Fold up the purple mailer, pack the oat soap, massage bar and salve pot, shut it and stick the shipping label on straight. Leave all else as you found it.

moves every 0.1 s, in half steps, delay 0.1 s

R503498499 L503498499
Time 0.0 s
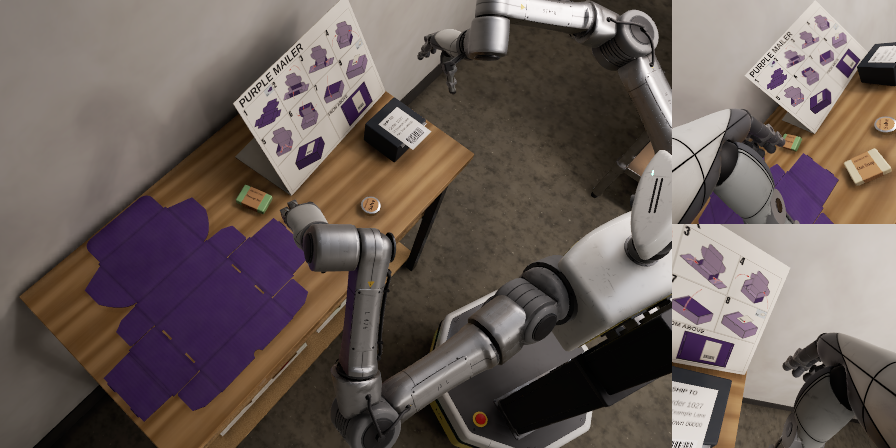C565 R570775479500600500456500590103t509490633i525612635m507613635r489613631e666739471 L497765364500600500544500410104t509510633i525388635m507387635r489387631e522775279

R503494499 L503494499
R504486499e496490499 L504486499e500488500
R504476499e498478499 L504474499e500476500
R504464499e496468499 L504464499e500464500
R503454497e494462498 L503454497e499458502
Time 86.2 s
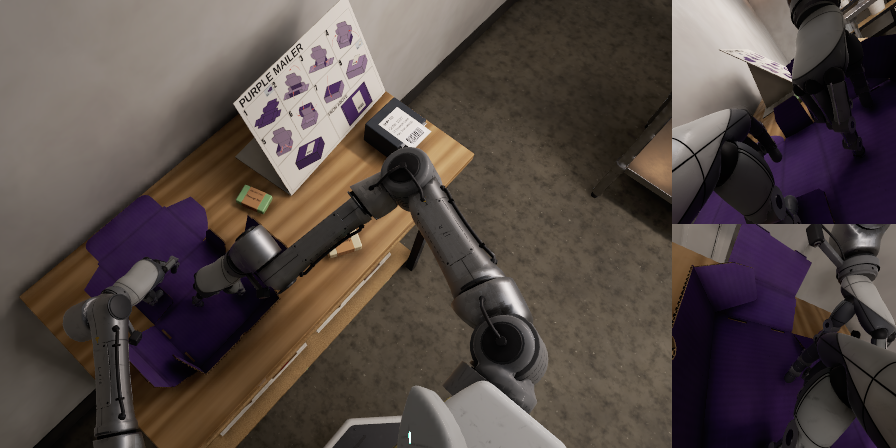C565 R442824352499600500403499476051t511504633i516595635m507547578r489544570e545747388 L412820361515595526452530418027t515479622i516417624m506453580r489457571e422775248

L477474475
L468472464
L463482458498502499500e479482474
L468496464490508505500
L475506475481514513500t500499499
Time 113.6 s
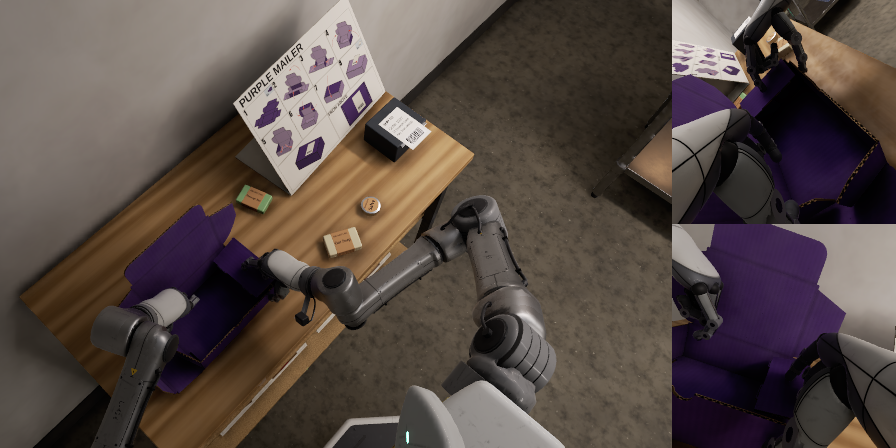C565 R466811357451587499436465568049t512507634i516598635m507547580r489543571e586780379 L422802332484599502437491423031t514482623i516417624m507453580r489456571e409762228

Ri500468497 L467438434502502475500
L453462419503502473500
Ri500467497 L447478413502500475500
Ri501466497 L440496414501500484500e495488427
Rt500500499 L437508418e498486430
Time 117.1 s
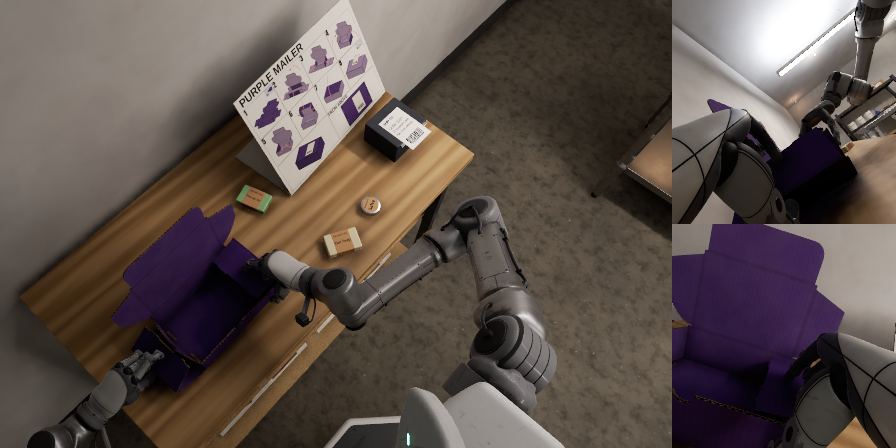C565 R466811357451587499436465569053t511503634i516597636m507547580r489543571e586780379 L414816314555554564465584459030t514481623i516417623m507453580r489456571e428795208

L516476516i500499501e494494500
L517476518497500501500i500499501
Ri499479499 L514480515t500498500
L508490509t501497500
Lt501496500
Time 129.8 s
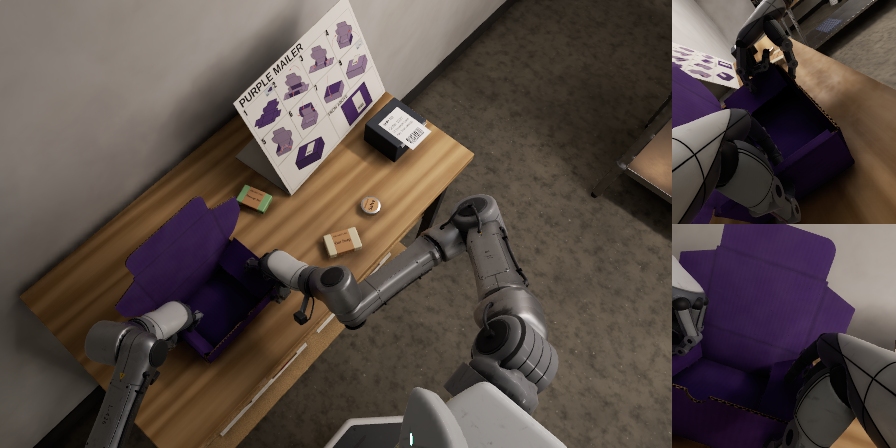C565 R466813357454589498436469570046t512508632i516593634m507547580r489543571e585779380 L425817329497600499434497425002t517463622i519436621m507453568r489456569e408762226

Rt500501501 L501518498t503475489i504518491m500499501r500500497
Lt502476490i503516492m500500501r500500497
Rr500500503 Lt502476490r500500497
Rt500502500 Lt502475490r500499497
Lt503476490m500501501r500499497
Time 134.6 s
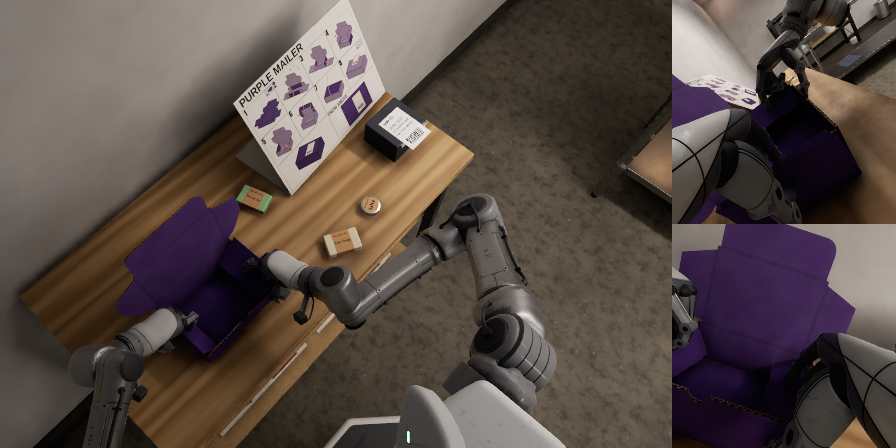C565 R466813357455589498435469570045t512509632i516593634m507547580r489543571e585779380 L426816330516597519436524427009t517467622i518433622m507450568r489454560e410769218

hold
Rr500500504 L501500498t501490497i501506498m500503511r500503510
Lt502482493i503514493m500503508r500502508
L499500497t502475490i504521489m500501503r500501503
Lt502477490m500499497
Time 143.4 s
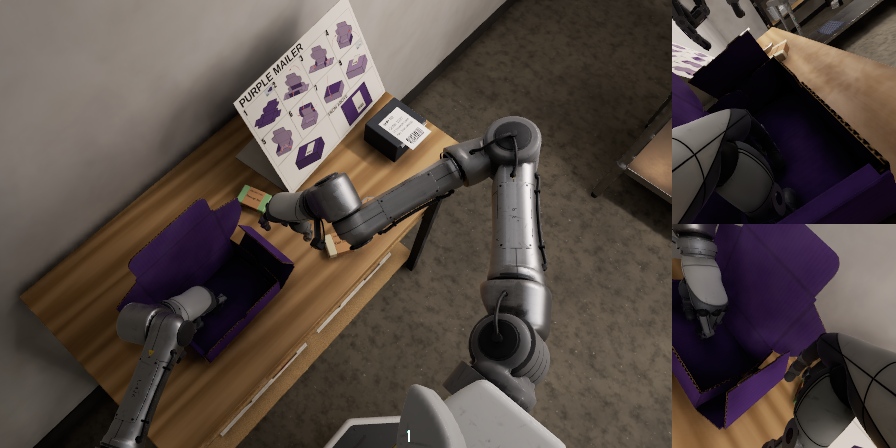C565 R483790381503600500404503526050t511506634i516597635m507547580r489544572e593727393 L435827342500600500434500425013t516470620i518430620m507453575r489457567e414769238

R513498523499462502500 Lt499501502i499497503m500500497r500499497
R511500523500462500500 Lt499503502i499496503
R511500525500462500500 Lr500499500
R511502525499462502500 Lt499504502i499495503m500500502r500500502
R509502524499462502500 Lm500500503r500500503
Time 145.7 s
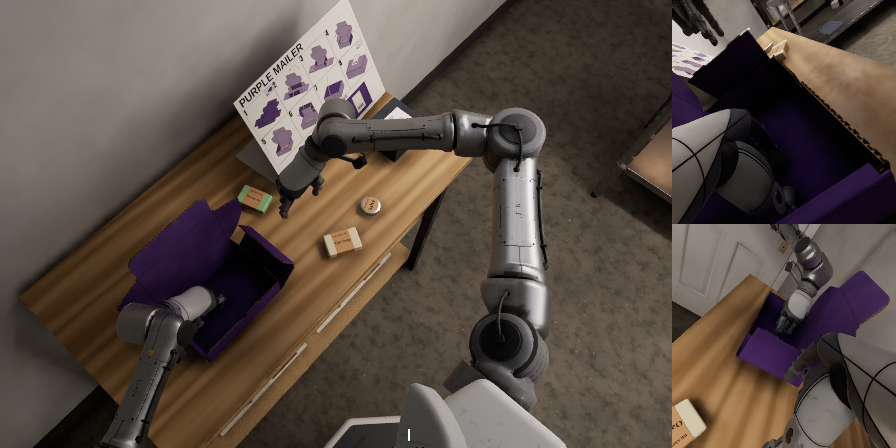C565 R489792398499600500421499438050t511506634i516597635m507547580r489544572e589724394 L435827342500600500434500425012t517470620i518430620m507453579r489456570e414768237

R492530497497492503500t502507494i500492494 L500518494
R492540497497490503500t502510491i500490491
R494540498497490503500t502510490i500490490 L500520494
R496540499497492503500t502510494i501490494e480522502
R496538499497492503500t501506499i501499500e481524500 L501522492e501504503
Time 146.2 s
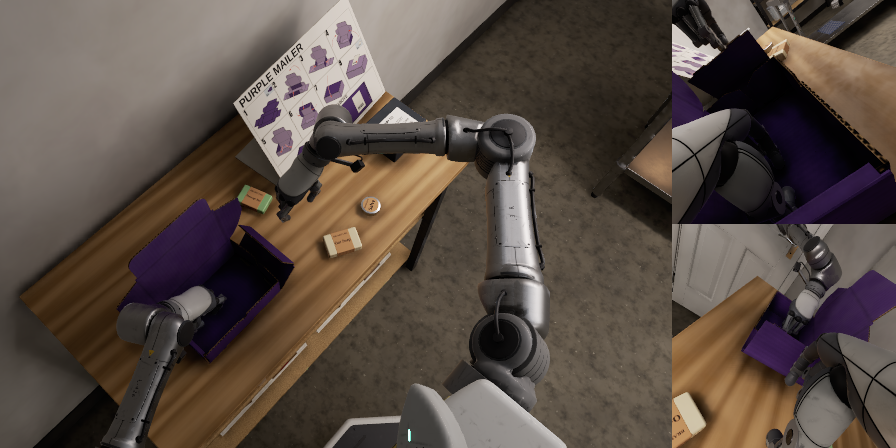C565 R488800398497600497426496433033t514516625i516584626m507547580r489544572e587730394 L435828342500600500434500425012t517470619i518430620m507453579r489456570e414768238

R496536499497492503500t500508501i501491498m500500498r500500498e485530499
R496536499497492503500t499496500i500497499m500499500r501500500e484532499
R498532499499492504500t500498498i500499498m500500501e481526500
R496526499499494504500t500498498i500501500m500500501r500500501
R499526497497494501500t501502499
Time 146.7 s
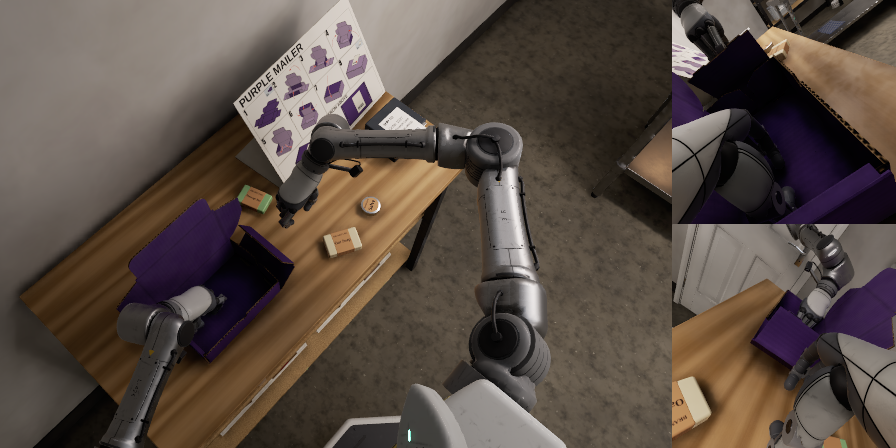C565 R487810398494600494431492428025t515520623i517577623m507547580r490543571e583736394 L435828342500600500434500425012t517470619i518430620m507453579r489456570e414768238

R496524494497494503500t501504500
R477522475490496509500t500508499i501493498m500500499r500500499
R458520454484500516500t500501500i500500501m499500500r500500499
R456504449480500516500t500502500i500498500m499500500r500500499
R462486456479500518500t500499500i500503501m500500501r500500501
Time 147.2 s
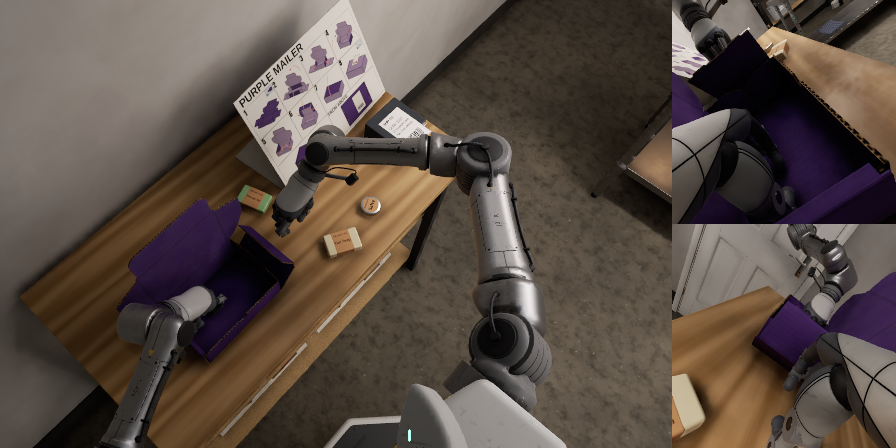C565 R481816392486598484435479427018t516526622i518574623m506547580r489543571e579746393 L435828342500600500434500425012t517470619i518430620m507453579r489456570e414768238

R465476461478500520500i500502500r500500501e491522495
R467476461478502520500t500499500e491524495
R465478461479500518500
R465486459479500518500
R465492459479500518500i499501501
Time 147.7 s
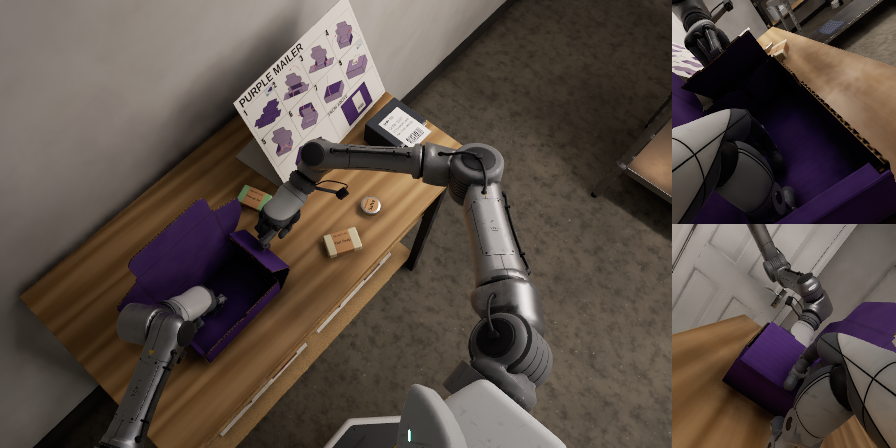C565 R471810381470589466441455433020t516525622i518576623m507547581r489543571e577753391 L435828342500600500434500425012t517470619i518430620m507453579r489456570e414768238

R467498461482500517500
R468500464485500512500
R470502464488500511500e481550481
R473502468490500509500
R478504471492500506500
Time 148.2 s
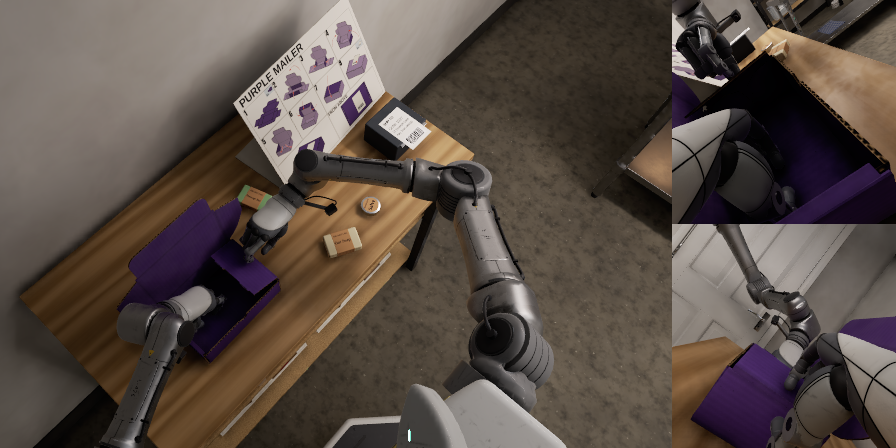C565 R462809371459579454448438441021t515525622i517577624m507547581r489543571e573765387 L435828342500600500434500425012t517470619i518430620m507453579r489456570e414768238

R486502480
R493502489500502500500
R495502490511500493500t500503501
R492504487520500484500i500497499m500500499
R490504486525500477500t500506500i501494498m500500497r500500497
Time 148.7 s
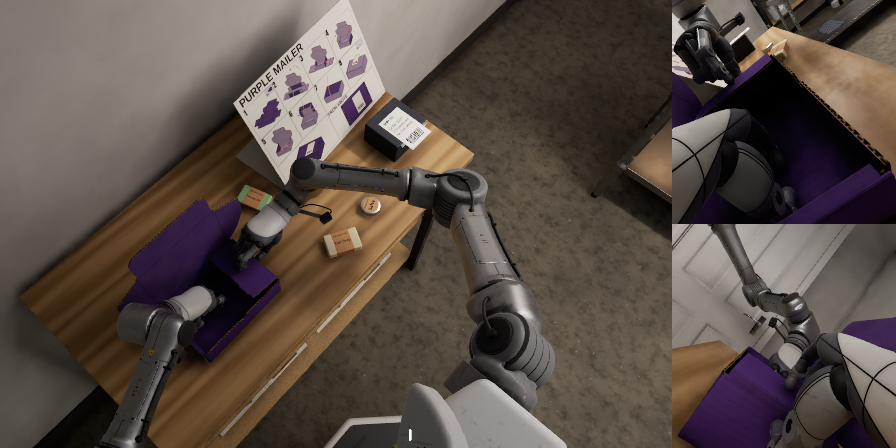C565 R460810368460581456447441439024t515522622i517577624m507547581r489543571e572762388 L435828342500600500434500425012t517470619i518431620m507453579r489456570e414768238

R492504487527500475500m500500496
R491506489528498474500r500500497e467436516
R493508489528498474500i500499500m500500497r500500497
R493508489530500474500t501507499m500500497r500500497
R495510490529500476500t501506499i500502501m500500497r500500497
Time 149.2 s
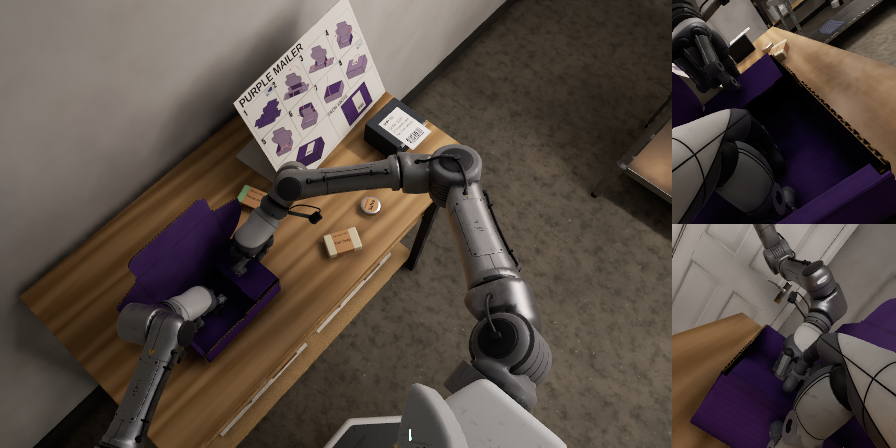C565 R460811367479595476437468429022t515521622i518572622m507547576r489544568e567749392 L435828342500600500434500425012t517470619i518430620m507453579r489456570e414768238

R494510492529500476500t501504499m500500497r500501497
R496512492530500474500i500502501r500501499e452454499
R496512492530500474500t500502500m500500501r500501501e442454495
R496514492530500474500t500503500
R497518495530500474500
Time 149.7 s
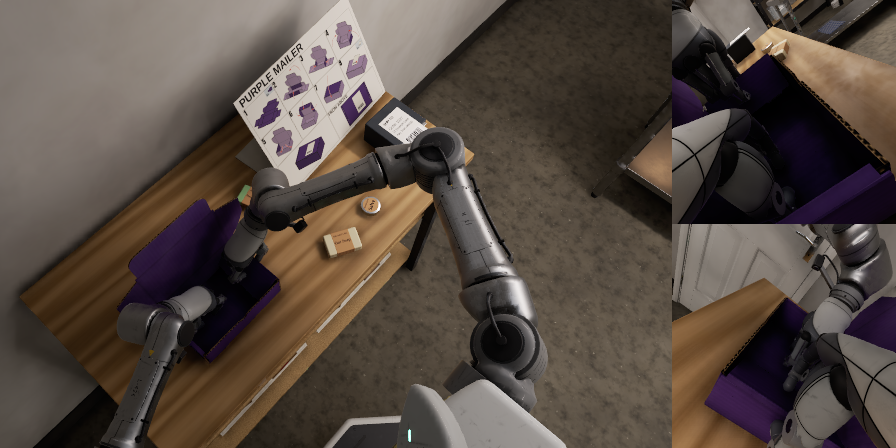C565 R460814367501600501434502425022t515522621i518574623m507547573r489545565e556736392 L435828342500600500434500425012t517470619i518430620m507453579r489456570e414768238

R499522497530500474500t501506500i500499500
R499524497527500477500t501508500i500498500m500500498r500500498
R499524497523500480500t501508499m500500497r500501497
R499520497517500487500t501507499m500500497
R499516497511500491500t501505499i499501500m500501498r500501498
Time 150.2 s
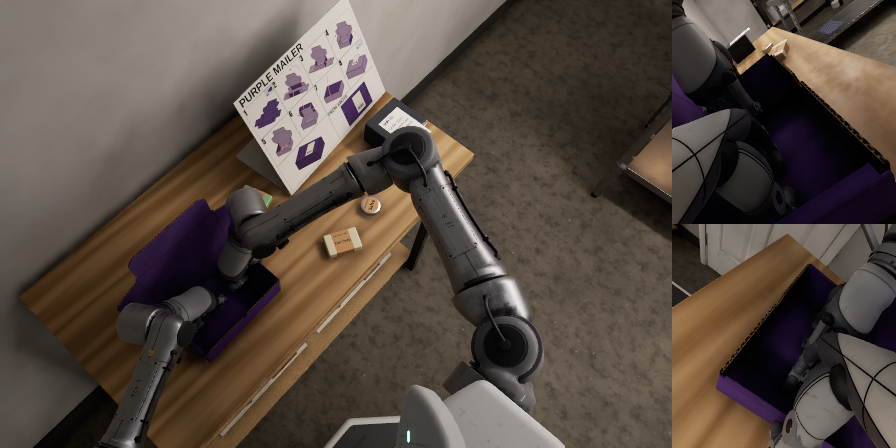C565 R460819368522594524437533429022t515522622i518572623m507547573r489545564e543732389 L435828342500600500434500425012t517470619i518430620m507453579r489456570e414768238

R499510497t501504500r500499500
Rt501504500i500502501m500500501r500499501
R500504500503498499500t501506500m500499502r500499502
Rt501507499i500499500m500500501r500500501
Rt501511498i500496499
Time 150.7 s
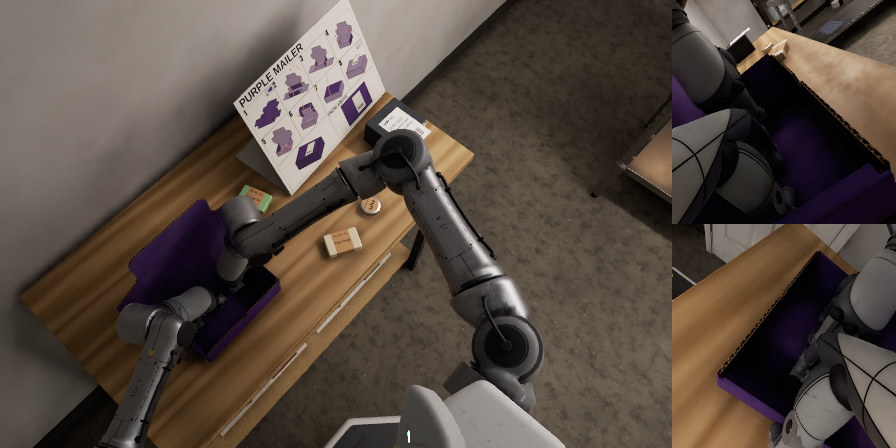C565 R460821368526592529439539431024t515521622i518574623m507547572r489545564e540732388 L435828342500600500434500425012t517470619i518430620m507453579r489456570e414768238

Rt502518496i502488496
R501502503t502520495i502486495r500500499
R501502503t502520495i502486495m500500499
R501500503t503521495i502489497r500501499
Rt502521495i501489497
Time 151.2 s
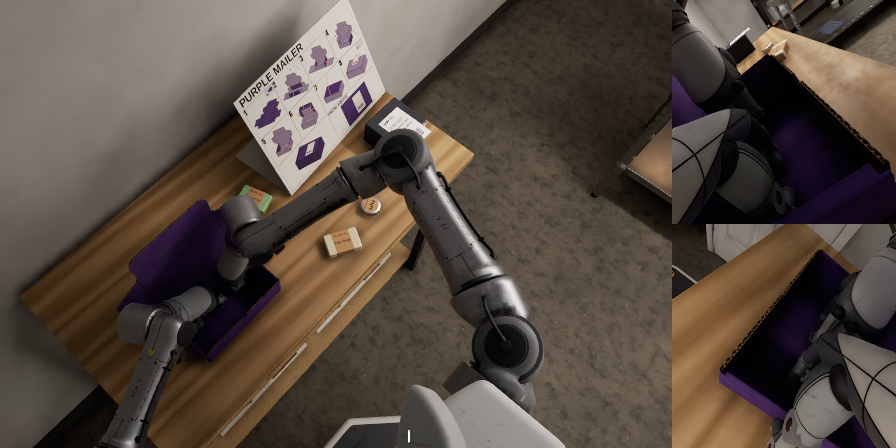C565 R461821369525592529439539431017t516525621i518568621m507548572r489545564e540732388 L435828342500600500434500425012t517470619i518430620m507453579r489456570e414768238

R502500501t502520495i502489497m500500499r500501499
R502500501t502520494i502488495
Rt503522494i503484494m500500499
Rt503522493i503483493r500500499
Rt502523493m500500499
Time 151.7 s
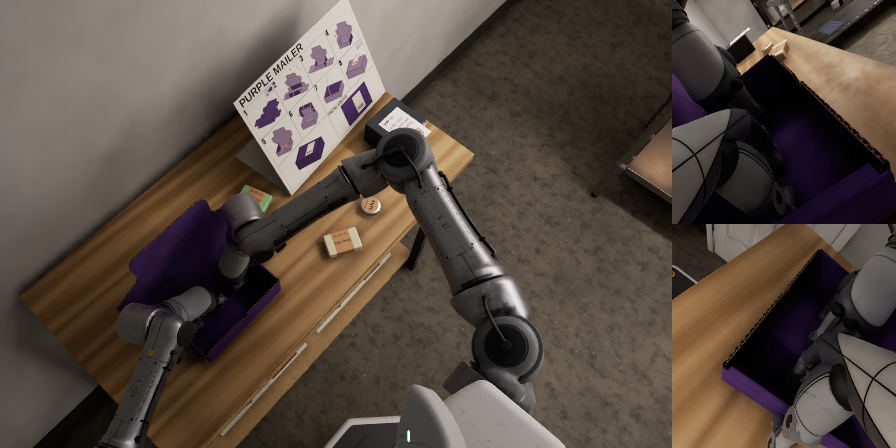C565 R461821369525592529439539431012t516529621i518567622m507548570r489546562e541731388 L435828342500600500434500425012t517470619i518430620m507453579r489456570e414768238

Rt503523492i503484492
Rt503523492m500501499r500500499
Rt503524491m500501499
Rt503524491i502488494
Rt503523492m500500499r500501499
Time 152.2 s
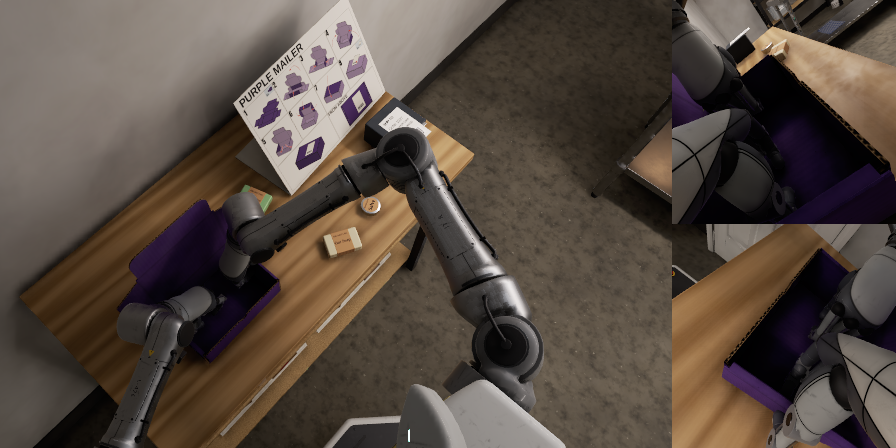C565 R462821370525592529439539431006t517532621i520561620m507549569r489546561e541731389 L435828342500600500434500425012t517470619i518430620m507453579r489456570e414768238

Rt502522491i501490495
R497496495494500504500t501511497i501495498
R501490496485500512500t500499500i500501500m500500501r500499501
R503484499478500520500
R504480501475500523500e548508514
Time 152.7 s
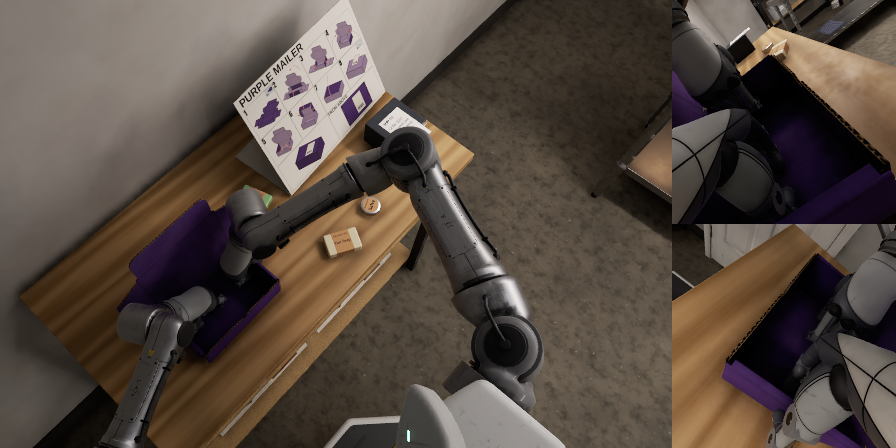C565 R462820370520595522437530428007t517531621i520561621m507549568r489546561e547733390 L435828342500600500434500425012t517470619i519430620m507453579r489456570e414768238

R505480504473500525500
R503484505471500524500
R504490506471500522500i501498499
R504494506473502523500t501502499
R504498506475502523500i501497499
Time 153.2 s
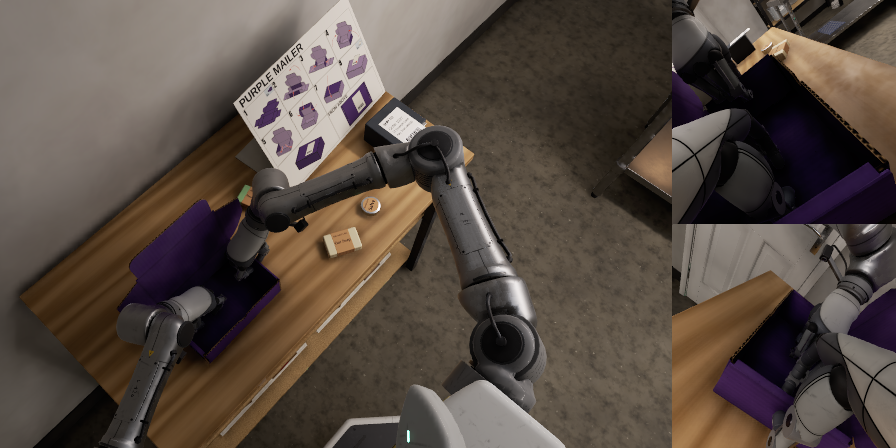C565 R461816369500600500434500424009t517531621i519563621m507549569r489546561e558737393 L435828342500600501434500425012t517470619i519430620m507453579r489456570e414768238

R504500506476500521500t500503500
R505500504480500516500t500502500i500496499
Ri500495498
R502502501
hold
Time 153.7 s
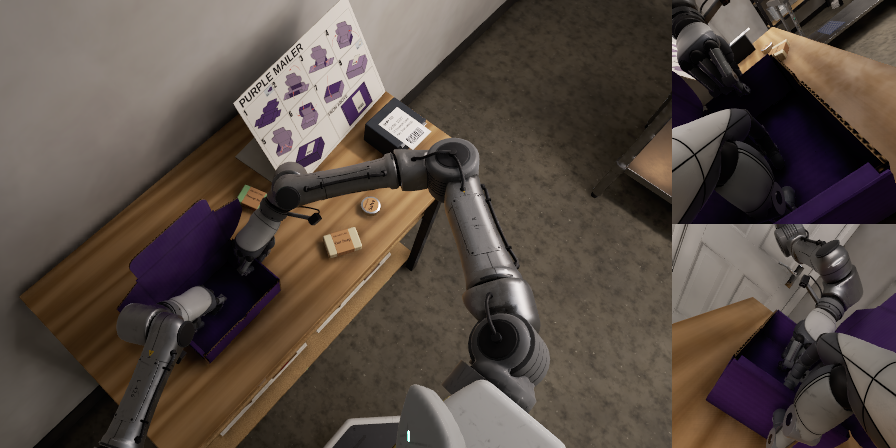C565 R461815369484597482436476427007t517532621i519563622m507549569r489546561e566747392 L435828342500600500434500425012t517470619i519430620m507453579r489456570e414768238

Ri501494497
Rt500500501i500499500m500498509r500498508
Rt500509499i501492497
Rt501517495i503484492m500499505r500499504
Rt502521492i504480488m500501499r500501497
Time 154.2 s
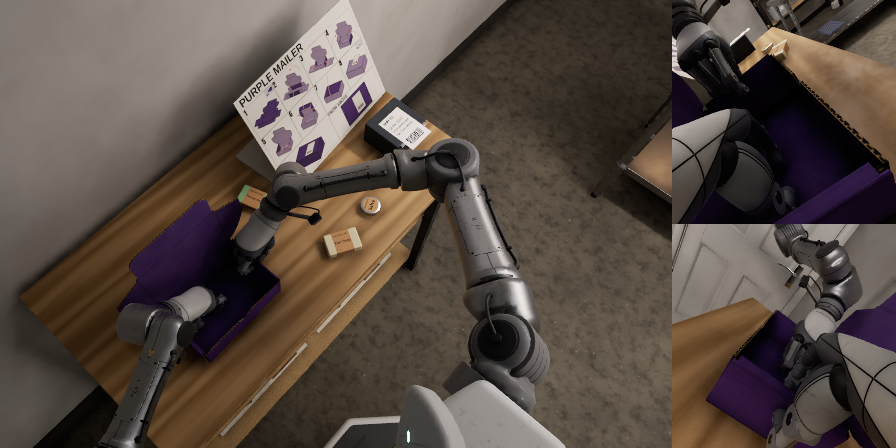C565 R462815370484597482436476427003t517534621i519562622m507546574r489544568e566746392 L435828342500600500434500425012t517470619i518430620m507453579r489456570e414768238

Rt501520491i503482489m500500497r500500497
Rt502523491i503481489m500500497r500500497
Rt502522492m500500497r500501497
Rt502522492m500501497r500501497
Rt502522492r500501497
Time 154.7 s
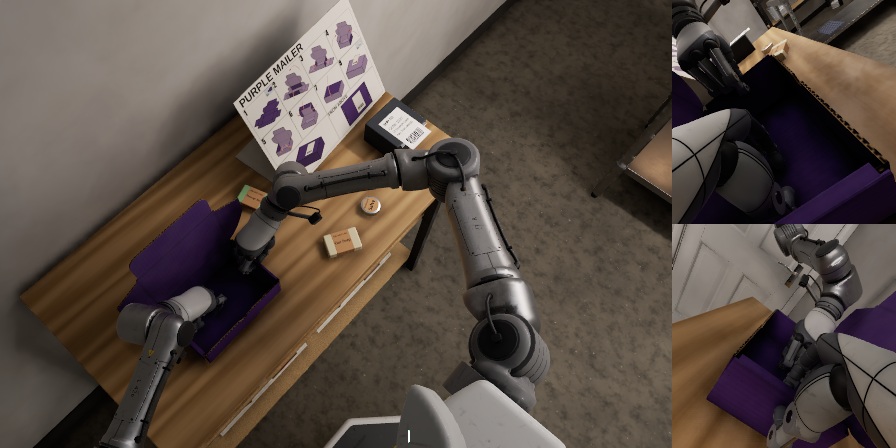C565 R462815370484597483435476427001t517536621i520560622m507547571r489544564e566746393 L435828342500600500434500425012t517470619i518430620m507453579r489456570e414768238

Rt502522491m500501498r500501498
Rt502522491
Rt502522491
Rt502522491
Rt502522491
Rt502522491
Rt502522491
Rt502522491
Rt502522491
Rt502522491
R499510497t502522491
R499518497t502522491
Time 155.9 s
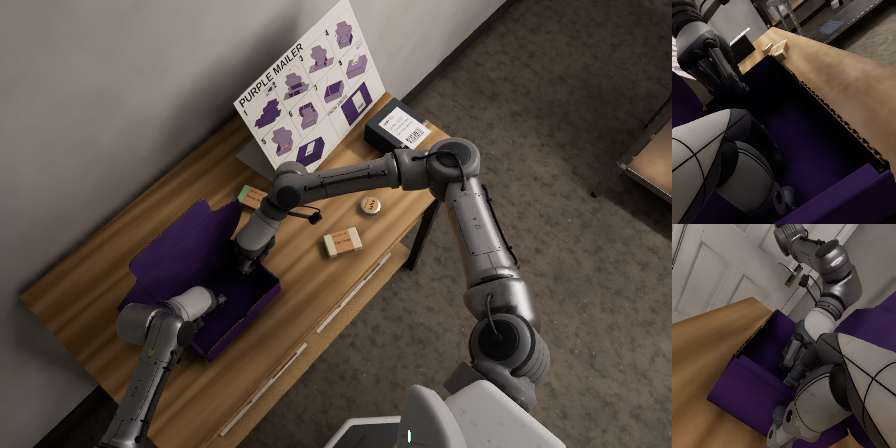C565 R462815370484597483435476427002t517536621i520560622m507549568r489546561e566746393 L435828342500600500434500425012t517470619i518430620m507453579r489456570e414768238

R499526497t502521492
R499534497t502521493e489518494
R497534495508498490500t502521494e478498497
R496534494519498481500t502521494e460478499
R496534492525498475500t501521494
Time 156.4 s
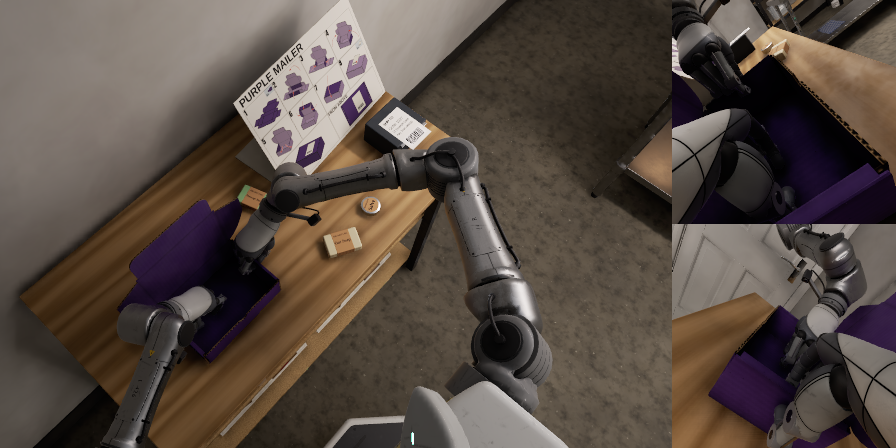C565 R462817370489599490434485426001t518536619i520558620m507549565r489546561e563743393 L435828342499600501434500425012t517470619i518430620m507453579r489456570e414768238

R498532493526498473500t502521493i503483491
R499530496517498480500t502521493
Rt502522492
R503516499498500499500t502522492
R504504499495500503500t502522492
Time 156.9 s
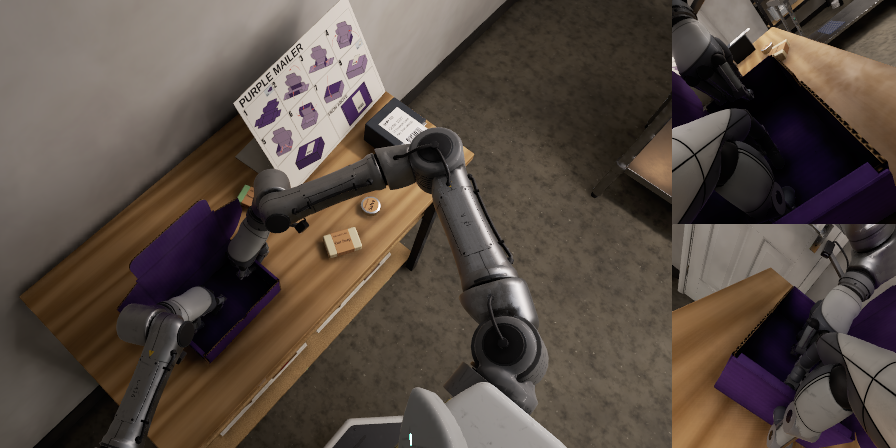C565 R461818370501600503434503425001t517536621i520556620m507549564r489546561e556737392 L435828341500600501434500425012t517470619i518430620m507453579r489456570e414768238

R504496499486500510500t502522492
R504490501478500516500t502522491
R504490501474500521500t502522490
R504492501476498521500t503525489i504481488
R503494499482500515500t503525489i504480487e516528497
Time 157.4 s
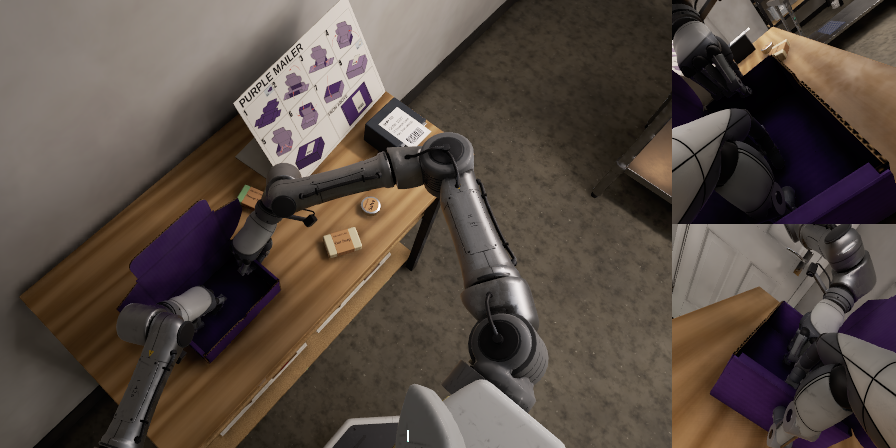C565 R462816370487598486435481426001t517536622i520557622m507549567r489546561e565745393 L435828342500600500434500425012t517470619i518430620m507453579r489456570e414768237

R501494498491500508500t503525489
Rt503525489i505479485
Rt503525488i505479484
Rt503524489i505480485
R499502497t502519492i504484489r500501499
R499510497t501514494i502488492
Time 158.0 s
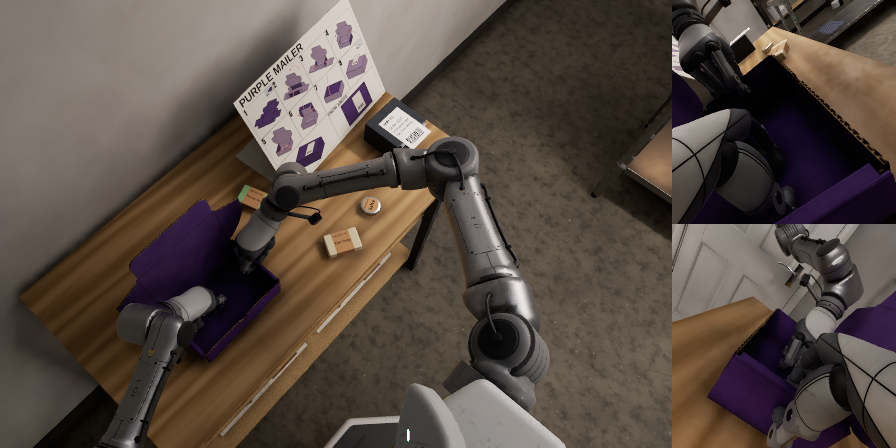C565 R462816370484597482436476427001t517536622i520557623m507549567r489546560e566746393 L435828342500600500434500425012t517470619i518430620m507453579r489456570e414768237

R501520498t501511496i502491494
R501528498501500498500t501509497i500492495
R499530496508498490500t501509498i496496497
R499530496519498481500t501507499i499496498
R497530495525500475500t500507499
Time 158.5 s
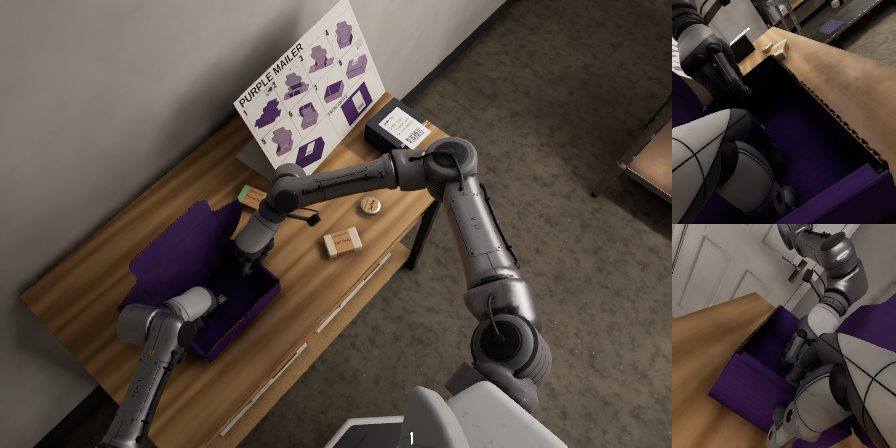C565 R461817370489599490435485426002t517535622i520557622m507549564r489547560e563743393 L435828341499600501434500425012t517470619i518430620m507453579r489456570e414768238

R499528496526500473500i500497499e448460497
R501526496517500480500t500506499m500500505r500499501
Rt500505499i500498499
Ri500499500m500499506r500499502
hold
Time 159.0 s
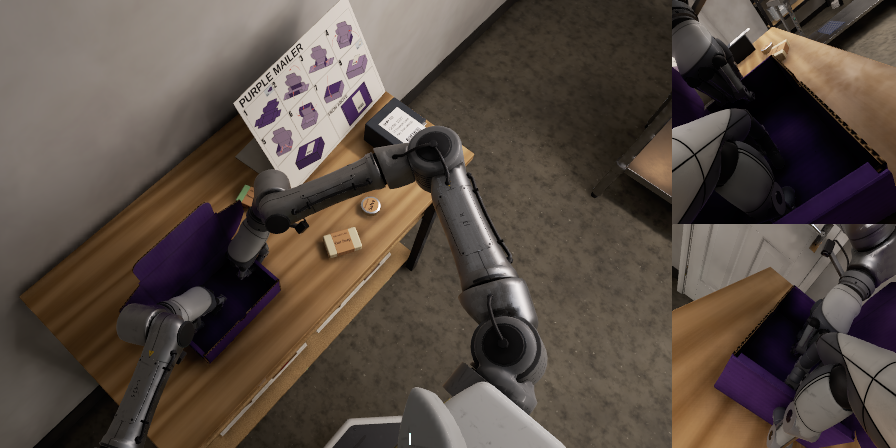C565 R461818370501600503434503425001t517535622i520557622m507549563r489546561e556736392 L435828341500600500434500425012t517470619i518430620m507453579r489456570e414768238

Rm500499507
Rr500500501
R504520499t500504499m500499504
R504512499t500502500i500499500m500500503
R506500500t500499500i500501500m500500501r500500499
R506490500492500504500
R506480500485500512500m500500499
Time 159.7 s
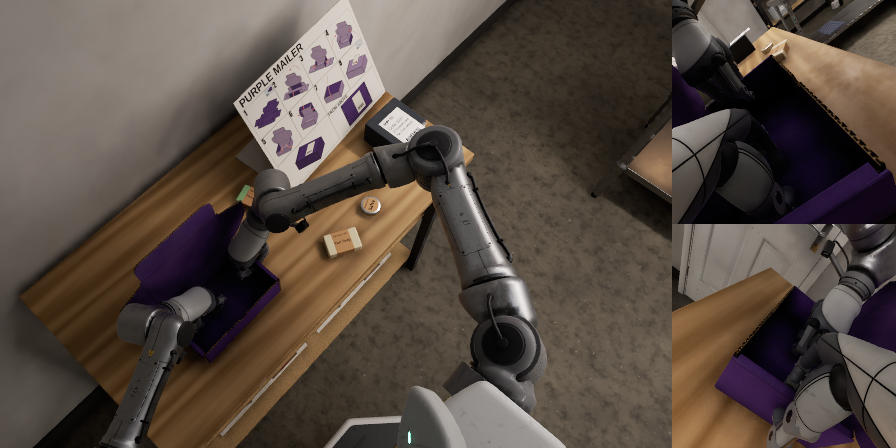C565 R462818370502600503434503425002t517534622i520558623m507549565r489546562e556735393 L435828341500600500434500425012t517470619i518430620m507453579r489456570e414768238

R504482501487500513500t500499500i500501500
R502492501t500497500i500502500m500499500r500500501
Rt499494500i499508499m500499504r500499503
Rt499491500i498516499m500498509r500499505
Rt498489500i497516500r500498507
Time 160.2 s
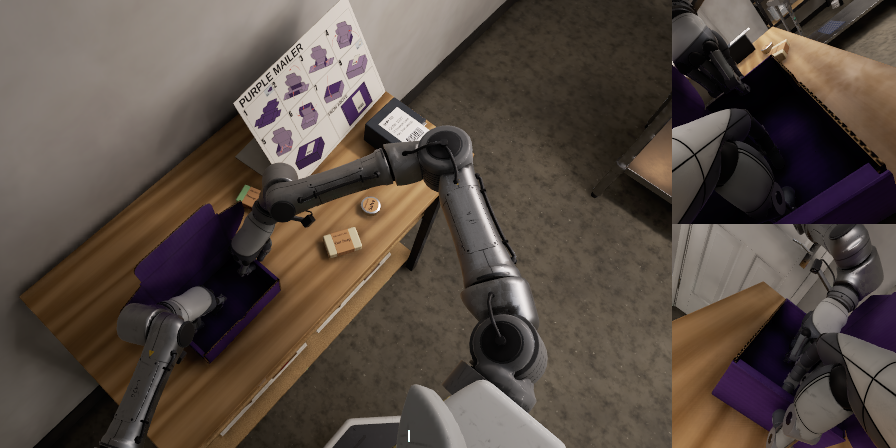C565 R462815370495600495434493425007t517531622i519562623m507548565r489546562e561737393 L435828341500600500434500425012t517470619i518430620m507453579r489456570e414768238

Ri498511501m500500506
Rm500500507r500499504
Rt500499500m500500506r500500503
Rt500501500m499500505r500500502
R501502498t500503500
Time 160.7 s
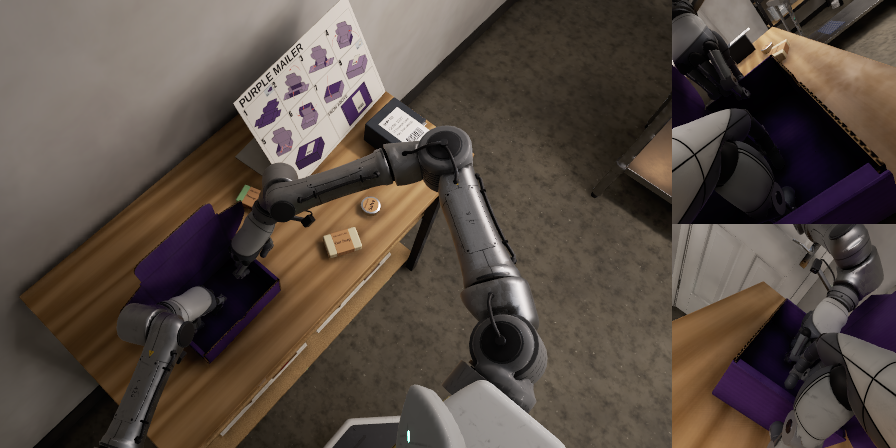C565 R462815370495600495434493425025t515521622i517578623m507546578r489544570e561737393 L435828341500600500434500425012t517470619i518430620m507453579r489456570e414768238

hold
hold
hold
R501484498503500499500m501500501
R499466497506500496500
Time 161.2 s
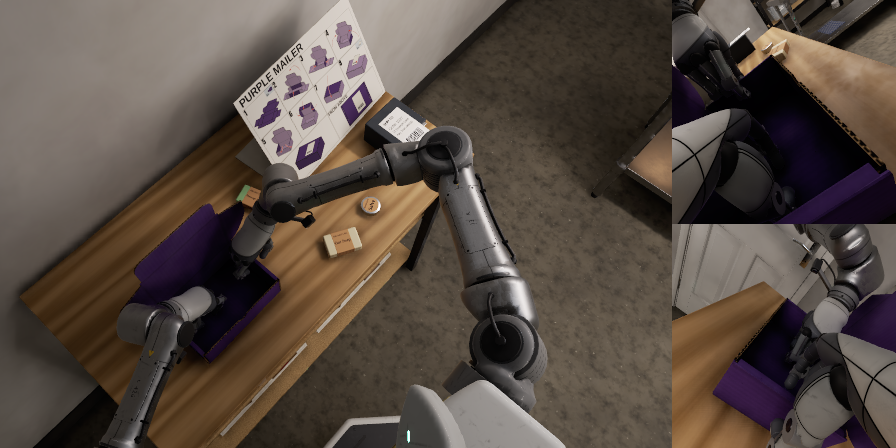C565 R462814370495600496434494425022t515523622i517578623m506547580r489544571e561737393 L435828342500600500434500425012t517470619i518430620m507453579r489456570e414768238

R499450497506500494500
R499450497507500492500e489458501
R499468497
R498488499
hold
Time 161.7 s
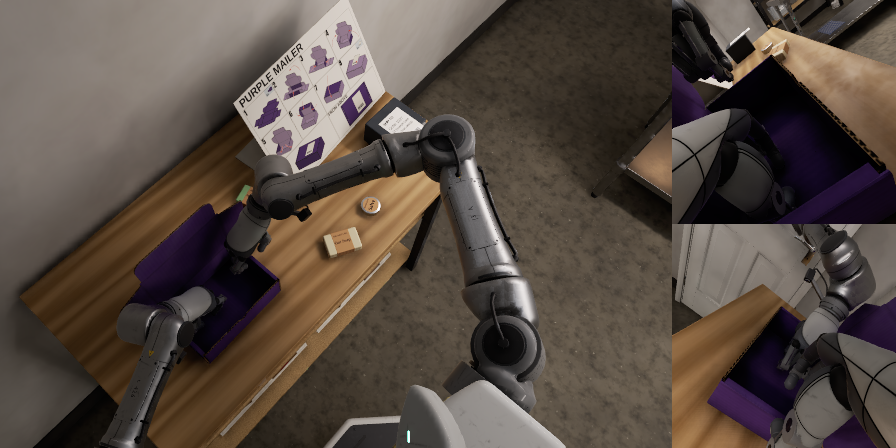C565 R462805370500600500434500425022t515523622i517578623m507547580r489544571e560729394 L435828341500600500434500425012t517470619i518430620m507453579r489456570e414768238

hold
R508480496500488500500t500498500i500502500 L500492494t499502503i499498504r500500501
R518462496500474500500t499495501i499506501 L500462494498498499500t500499502i500500503m500500498r500500499
R537464504500468500500t498492504i499509504 L501428496500496500500t500495500i500504500m500500496r500500497
R553478512500466500500t497488507i499510507 L502404494t500501500i500498500m500500502r500500501
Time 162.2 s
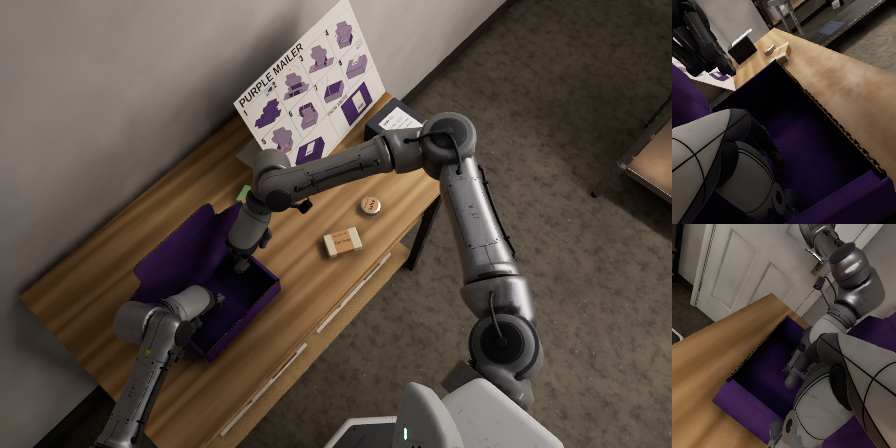C565 R466800370500600500446500416029t514519623i516583625m507547580r489544571e562727394 L435820341500600500435500424012t516470621i518430623m507453577r489456569e412764236

R566492518500464500500t497489510i500511510 L493402483500496500500m500500502
R568502523500464500500t498491508i501510508e522502503 L481414470500496500500t499504501
R547504518501474498500t499494504i501506504 L481450470500496500500m500499501
R519502506t499497501 L489482484
Rt500497500
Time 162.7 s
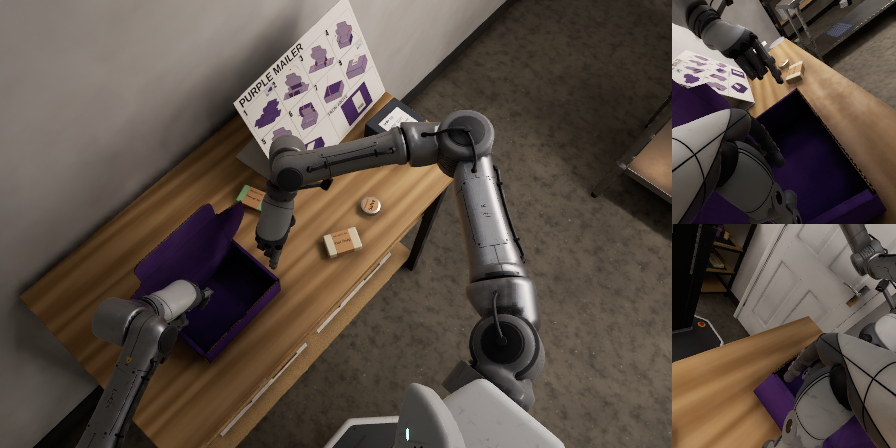C565 R479799375499600500468500405049t511506634i517597635m507547580r489544571e568727395 L432803336499600500437500422017t516473622i518426623m507453580r489456571e407756231

Rt500499500
hold
R507498498500498500500 L500496494
R525500506500488500500 L483490469500498500500
R547504516500476500500 L464484444
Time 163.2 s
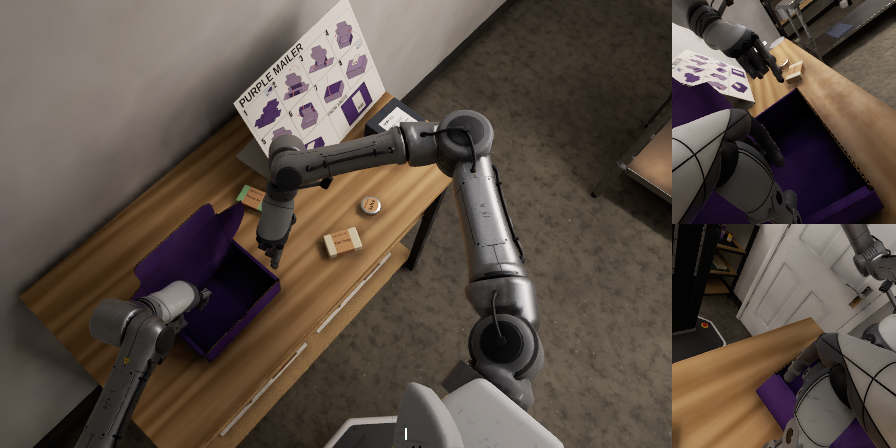C565 R480799375500600500469500405050t511505634i517597635m507547580r489544571e568727395 L431803335500600500437500422017t516473622i518426623m507453580r489456571e407756231

R561506520500468500500 L451484426501498498500
R566506524500466500500 L447490419501496498500
R568506525501466498500 L445492418500496500500
R569508526501466498500e516498501 L445494420498496499500e496492461
R569506527501464498500e515496501 L447494425498496499500e498482436
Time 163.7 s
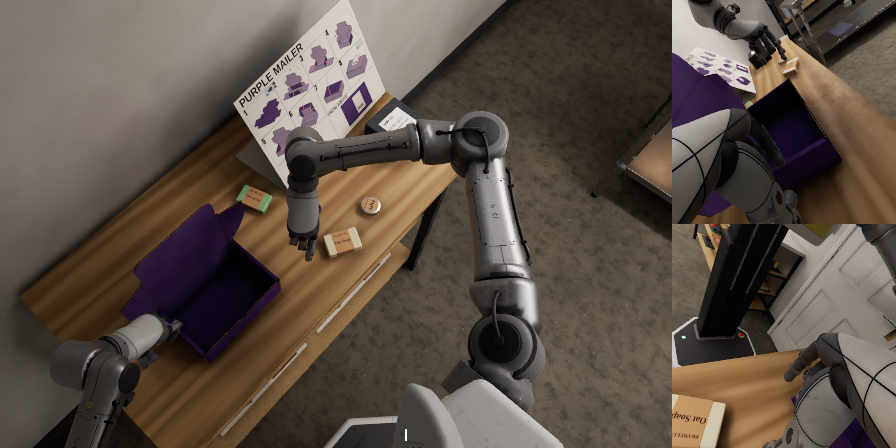C565 R496801381499600500498500400050t511505634i517597635m507547580r489544571e575728395 L418800316500600501440500420017t516473622i518426623m507453580r489456571e404753212

R567506527499464497500e515498499 L455494434e498476442
R566506524499466497500 L474494459
R558506522501470498500 L494496485
R537504515501482498500 L503500499
R515502505 L502500501
